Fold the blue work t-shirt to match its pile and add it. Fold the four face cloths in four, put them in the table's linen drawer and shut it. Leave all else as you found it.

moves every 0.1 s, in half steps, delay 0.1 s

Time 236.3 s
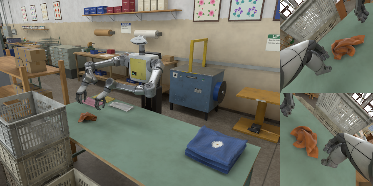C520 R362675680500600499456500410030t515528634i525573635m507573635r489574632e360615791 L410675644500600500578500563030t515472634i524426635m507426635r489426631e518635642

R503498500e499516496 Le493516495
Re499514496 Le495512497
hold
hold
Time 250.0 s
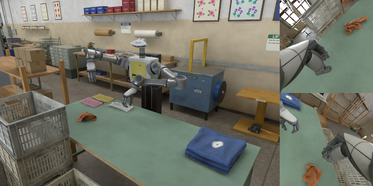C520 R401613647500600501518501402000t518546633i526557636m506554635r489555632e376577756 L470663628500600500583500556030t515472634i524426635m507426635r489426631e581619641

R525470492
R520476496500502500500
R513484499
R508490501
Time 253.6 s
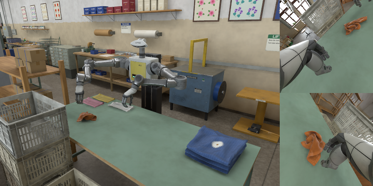C520 R360674674500600497502497400038t514523634i525578635m507577635r489578632e359608788 L470663629500600500583500556030t515472634i524426635m507426635r489426631e581619641

R491518508500502500500
R497506505
hold
hold
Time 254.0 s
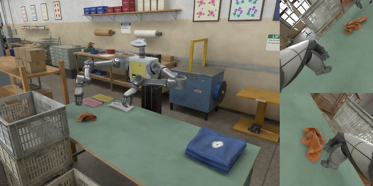C520 R358677676500600497501497400038t514523634i525578635m507577635r489578632e359611789 L470663628500600500583500556030t515472634i524426635m507426635r489426631e581619641

R501498502
hold
hold
R503498500
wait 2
R501498502
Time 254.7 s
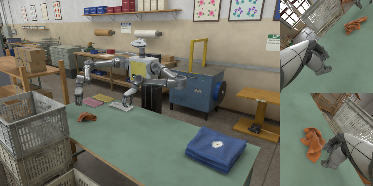C520 R358677675500600498501498400038t514523634i525578635m507577635r489578632e359611789 L470663628500600500583500556030t515472634i524426635m507426635r489426631e581619641

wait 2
R503500500500504500500i500501500r500498500
R503504497500510500500t500505500i499498500m500499500
R506514495500518500500t500500501i500499500r500499500
R508522491498526501500t500503500i500499500
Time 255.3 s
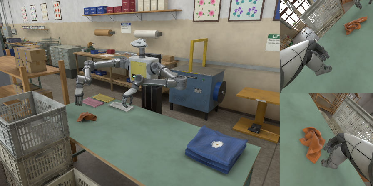C520 R358678675500600498496498400035t514526634i525577635m507577635r489577632e359611788 L470663628500600500583500556030t515472634i524426635m507426635r489426631e581619641

R508530491498530501500t501510498i500495499m500497499e505530482
R506532489497532500500t500501500i500499500m500500501e507536481
R506534489499532498500t499497501e510544481
R506538492500532500500t499494501i500502501m500501501e511548480
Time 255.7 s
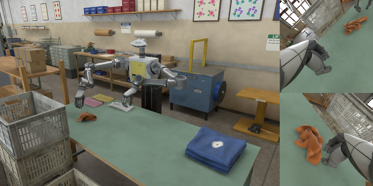C520 R360684672499600497475497403030t515529634i525575635m507576635r489577632e360617786 L470663628500600500583500556030t515472634i524426635m507426635r489426631e581619641

R505540493500530500500
R503544495498530501500
R505534496498524501500
R503522497500514500500
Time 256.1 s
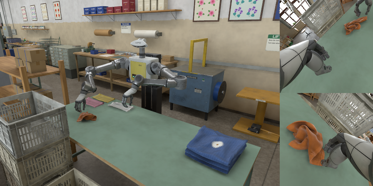C520 R360693670499600497455497411035t514525634i525576636m507576636r489577632e362626783 L470663628500600500583500556030t515472634i524426635m507426635r489426631e581619641

R500510500501506502500
R501502502
hold
hold
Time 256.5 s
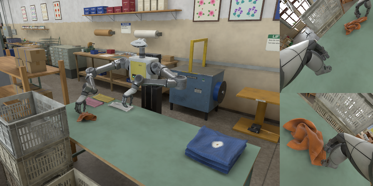C520 R361695670498600498451497413035t514525634i525576636m507576636r489577632e363630781 L470663628500600500583500556030t515472634i524426635m507426635r489426631e581619641

R500500503
R500508503
R501516502
R501518502
R500514503
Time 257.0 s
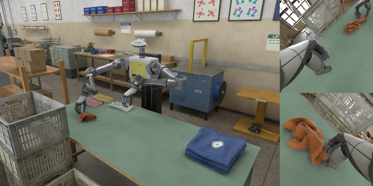C520 R361696670498600498451497413035t514525634i525576636m507576636r489577632e364631781 L470663628500600500583500556030t515472634i524426635m507426635r489426631e581619641

R500508503
hold
R500504503
hold
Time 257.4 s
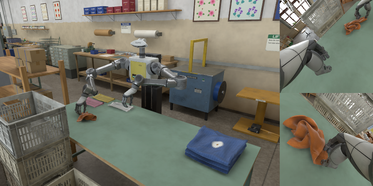C520 R361699670498600498451497413035t514525634i525576636m507576636r489577632e364632781 L470663629500600500583500556030t515472634i524426635m507426635r489426631e581619641

R500504503
Rm499500499
Rt500501500
R500506503
hold
R500504503m501500501
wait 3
Rt501504500i500496500m500496500r500496500
Rt501505500i500495500m500495500r500495500
Ri500494500m500494500r500495500
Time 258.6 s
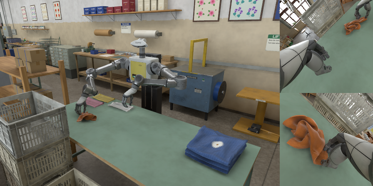C520 R361699670498600498451497413035t514525634i525576635m507576636r489577632e364632781 L470663628500600500583500556030t515472634i524426635m507426635r489426631e581619641

R500506503t501505500i500494500m500494500r500494500
Rt501505500i500494500m500494500r500495500
Ri500494500m500494500r500494500
Rt501505500i500494500m500494500r500494500
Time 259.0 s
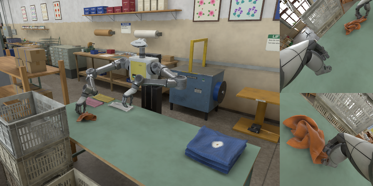C520 R360699670498600498451497413022t515530634i525568636m507567636r489568632e364632781 L470663629500600500583500556030t515472634i524426635m507426635r489426631e581619641

R501504504t501505500i500494500m500494500r500494500
Rt501506500i500493500m500494500r500494500
R500506503t501506500i500493500m500494500r500494500
Rt501506500i500492499m500494500r500494500
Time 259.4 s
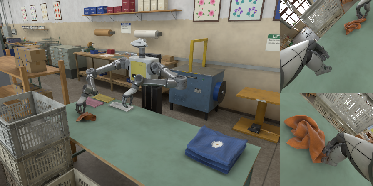C520 R360699670498600498451497413010t516534635i525561636m507560636r489561632e364632781 L470663628500600500583500556030t515472634i524426635m507426635r489426631e581619641

Rt501506500i499491498m500494499r500494500
Rt501507499m500494499r500494500
R501508504t502514496i497490497m499494498
Rt503526490i496484493m499491495
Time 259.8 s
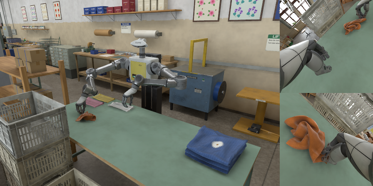C520 R360698669498600497451497413003t516537635i526556636m507556637r489553632e364632781 L470663628500600500583500556030t515472634i524426635m507426635r489426631e581619641

Rt505536484i494479490m498488493
Rt504535484i494480491
Rt504535485i493482492
R501508504t504534485i494481491
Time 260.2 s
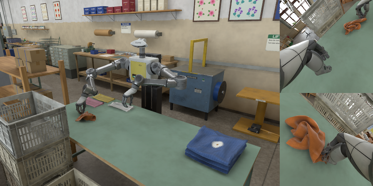C520 R360699670498600497451497413000t516538635i526554636m505555636r489551632e364632781 L470663628500600500583500556030t515472634i524426635m507426635r489426631e581619641

Rt504534485
Rt504534485m501488494
Rt504534485
Rt504534485
Rt504534485
Rt504534485
Rt504534485
Rt504534485
Rt504534485
Rt504534485
Rt504534485
Rt504534485
Rt504534485
Rt504534485
Rt504534485
Rt504534485
Rt504534485
Rt504534485
R500498503t504534485
Rt504534485
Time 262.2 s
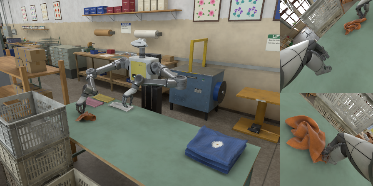C520 R360699670498600497451497413000t517539635i525555636m503553636r489551632e364632781 L470663628500600500583500556030t515472634i524426635m507426635r489426631e581619641

R500492503502500499500t504533485
R501480504503500497500t504533485
R501464504503500497500t504533485
R501454504503502497500t504533485
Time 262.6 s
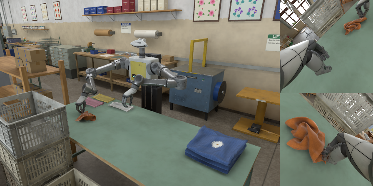C520 R361696670500600499451499413000t517539635i525555636m503553636r489551632e364631781 L470663628500600500583500556030t515472634i524426635m507426635r489426631e581619641

R501450504t504533485
R506450500t504533485
R507450499500502500500t504533485
R510450496500504500500t504533485
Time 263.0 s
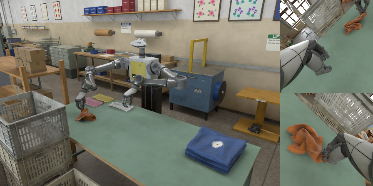C520 R361686670500600500451500413000t517539635i525555636m503553636r489551632e363625781 L470663628500600500583500556030t515472634i524426635m507426635r489426631e581619641

R513452494500506500500t504533485e500472484
R516452491500506500500t504533485
R518456490t504533485
R518460490502504499500t504533485
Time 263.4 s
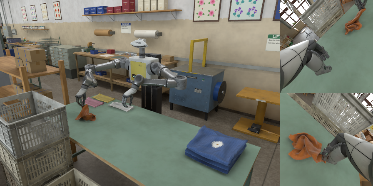C520 R364677668500600500447500415000t517539635i525555636m503553636r489551632e362620779 L470663628500600500583500556030t515472634i524426635m507426635r489426631e581619641

R515468493500504500500t504533485
R510478496500504500500t504533485
R506488498t504533485
Rt504533485r500501500
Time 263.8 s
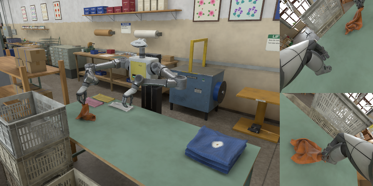C520 R366672666500600500445500416000t517540635i525555636m504552635r489551632e363617776 L470663628500600500583500556030t515472634i524426635m507426635r489426631e581619641

Rt504533485
Rt504533485
Rt504533485
Rt504533485
Rt504533485
R501496502t504533485
R503492500t504533485
R509486498t504533485
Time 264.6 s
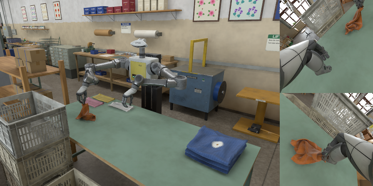C520 R367671666501600500445500416000t517540635i525555636m504552635r489551631e363616776 L470663628500600500583500556030t515472634i524426635m507426635r489426631e581619641

R513478494t504533485
R518466490t504533485
R522458486t504533485
R528452483t504533485
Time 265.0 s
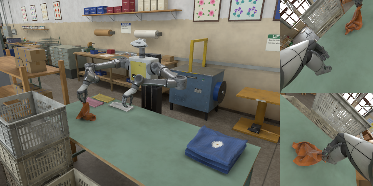C520 R369666664501600500445500416000t517540635i525555636m504552635r489551631e363614774 L470663628500600500583500556030t515472634i524426635m507426635r489426631e581619641

R531446481t504533485e511470470
R534442481t504533485e511464467
R534440481t504533485
R535444480t504533485
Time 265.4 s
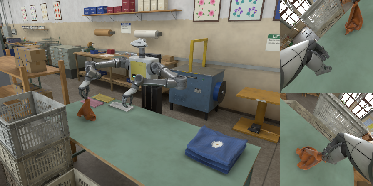C520 R376655660500600500445500416000t517540635i525555636m504552635r489551631e365608769 L470663628500600500583500556030t515472634i524426635m507426635r489426631e581619641

R534440478498500501500t504533485
R535442480t504533485
R534444481t504533485
R534444481t504533485
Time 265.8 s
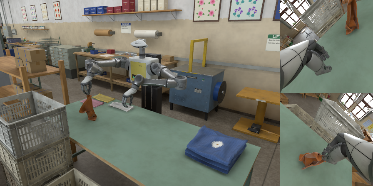C520 R382645655500600499445500416000t517540635i525555636m504552635r489551631e368602763 L470663628500600500583500556030t515472634i524426635m507426635r489426631e581619641

R535444480t504533485
R537442481t504533485
R538444480t504533485e525462465
R537446481t504533485
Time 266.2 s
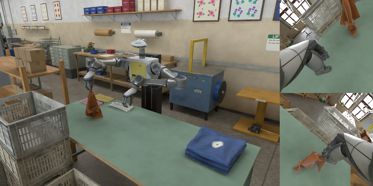C520 R389634651500600499445500416000t517540635i525555636m504552635r489551631e372596756 L470663628500600500583500556030t515472634i524426635m507426635r489426631e581619641

R540444481t504533485
R540446481t504533485
R540446481t504533485
R538448483t504533485
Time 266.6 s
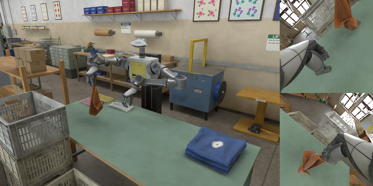C520 R398622645500600500445500416000t517540635i525555636m504552635r489551631e377589750 L470663628500600500583500556030t515472634i524426635m507426635r489426631e581619641

R537452484t504533485
R531458487t504533485
R526464490t504533485
R519474494t504533485
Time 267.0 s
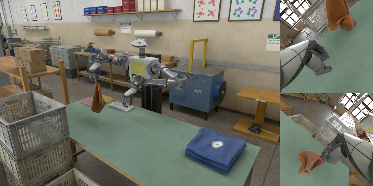C520 R405613642500600500445500416000t517540635i525555636m504552635r489551631e383583744 L470663628500600500583500556030t515472634i524426635m507426635r489426631e581619641

R511482498t504533485
R506490500t504533485
Rt504533485
Rt504533485
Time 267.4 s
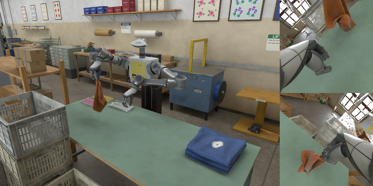C520 R407610640500600500445500416000t517540635i525555636m504552635r489551631e385581742 L470663628500600500583500556030t515472634i524426635m507426635r489426631e581619641

Rt504533485
Rt504533485
Rt504533485
Rt504533485
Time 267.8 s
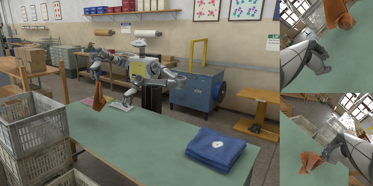C520 R407610640500600500445500416000t517540635i525555636m504552635r489551631e385581742 L470663628500600500583500556030t515472634i524426635m507426635r489426631e581619641

R498498507t504533485
Rt504533485
Rt504533485
Rt504533485
